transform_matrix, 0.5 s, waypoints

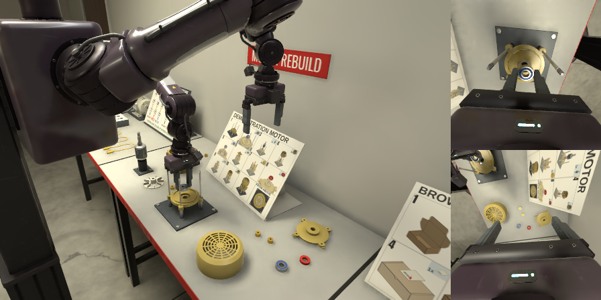R 504 -250 354, 0 0 -100, 98 -18 0, 110. L 356 -39 109, 0 0 -100, -99 11 0, 33. Base. Camera -110 -711 635, 64 64 -43, 71 -70 2
right matrix: 0.179 0.984 0.002 0.504 0.984 -0.179 0.002 -0.250 0.003 0.002 -1.000 0.354; gripper: 0.110
left matrix: -0.108 -0.994 -0.003 0.356 -0.994 0.108 -0.004 -0.039 0.005 0.003 -1.000 0.109; gripper: 0.033
base: 0.000 0.000 0.000

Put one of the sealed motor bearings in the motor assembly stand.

right matrix: 0.179 0.984 0.002 0.504 0.984 -0.179 0.002 -0.250 0.003 0.002 -1.000 0.355
left matrix: -0.107 -0.994 -0.001 0.356 -0.994 0.107 -0.007 -0.039 0.007 0.000 -1.000 0.099; gripper: 0.000
